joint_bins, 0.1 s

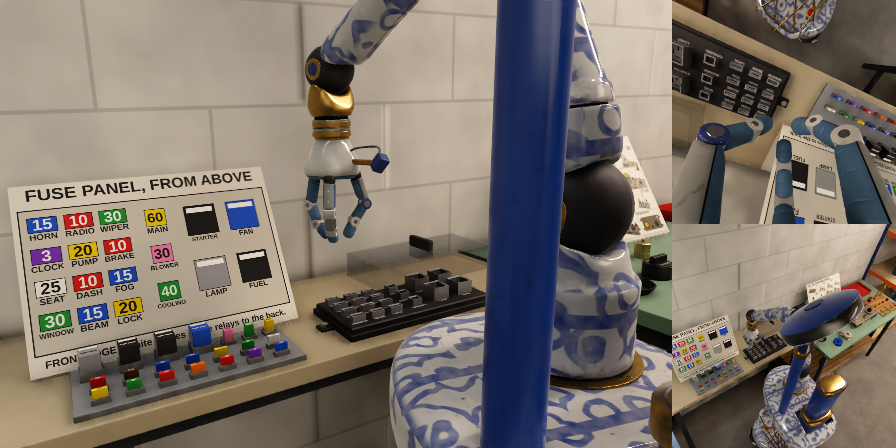R joints -18 9 9 117 -2 54 -66, 392 169 178, 0 0 -100, -9 100 0, 23, tips 0 -22 146, 15 9 145, -15 9 145. Torso joints 524. Base. Camera -384 394 376, 94 -27 -22, -29 -96 -3

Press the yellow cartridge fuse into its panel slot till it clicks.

126 130 129 128 126 125 131 25 128 118 133 142 136 135 114 136 135 128 128 128 128
